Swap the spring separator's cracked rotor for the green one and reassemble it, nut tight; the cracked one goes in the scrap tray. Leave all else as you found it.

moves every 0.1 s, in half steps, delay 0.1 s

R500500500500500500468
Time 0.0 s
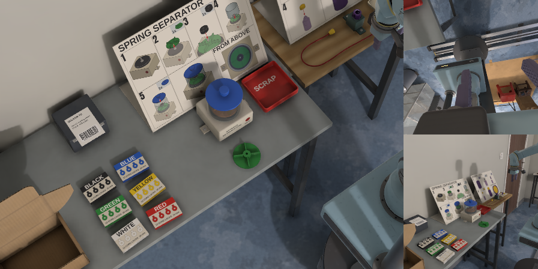C563 R604870501501600500582499557072e630797427

R484502498
R460504493
R431508488500500503500
R408512483
R394516481500500500500
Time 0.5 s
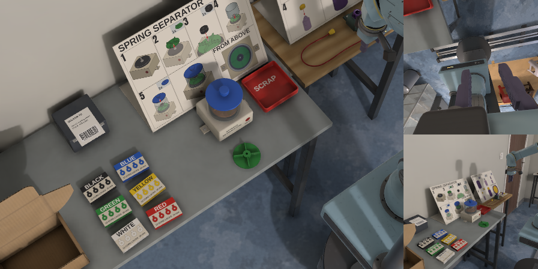C563 R591872499500600500582500557040e628798429

R386516479
R386516479
R386516479
R386516479
R387516480
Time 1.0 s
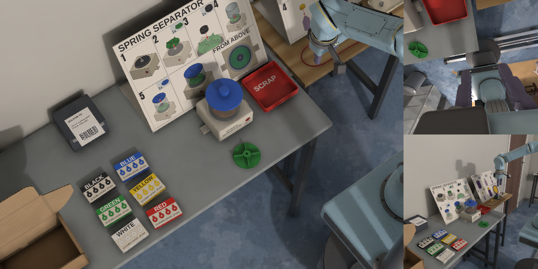C563 R560876493500600500582499557040e616800440

R389518482499500502500
R387518480
R387520480
R387520478
R386522479
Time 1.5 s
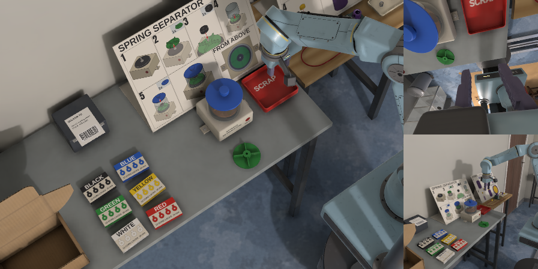C563 R529881488500600500582500557040e598807450

R387522480
R393526482
R405528484
R428526489
R453524492
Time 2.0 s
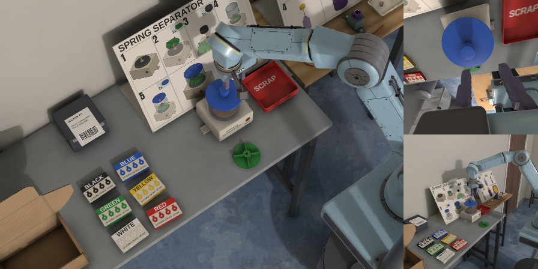C563 R502888483500600500582500557040e577819455

R477516498
hold
hold
hold
hold
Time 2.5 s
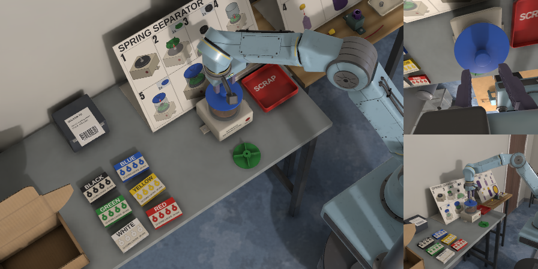C563 R499890483500600500582500557040e575821456

R500522503498500499500
R500544507
R498548506
R500536503500500500494
R506520502
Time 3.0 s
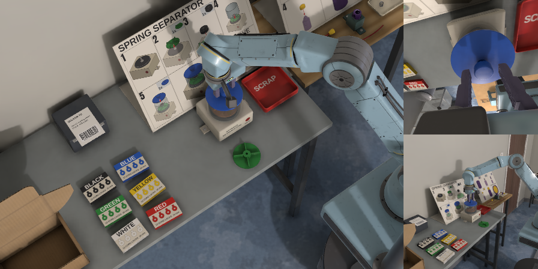C563 R499899484500600500582500557039e573823458

R508508506
R506500505
hold
hold
R500500500500500500466
hold
